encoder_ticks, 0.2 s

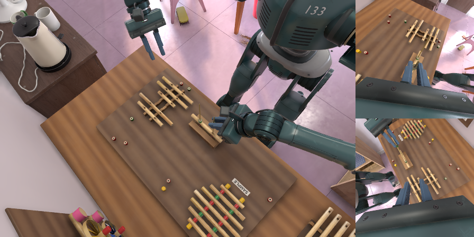R joints 121 73 -109 113 -58 67 -36, 428 -236 1115, 18 55 -82, 95 -31 0, 25. L joints 78 46 -86 115 -93 46 -9, 436 24 995, 17 -68 -72, -97 -25 0, 13. Torso joints 422. Base. Camera 679 217 1721, -21 -36 -91, -72 68 -10
3428,2881,803,3329,1390,2813,1638,25,2934,2571,1072,3362,987,2567,1948,13,422,0,0,2048

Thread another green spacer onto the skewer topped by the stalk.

3427,2881,803,3330,1389,2813,1637,25,2887,2567,1046,3345,942,2526,1932,0,422,0,0,2048
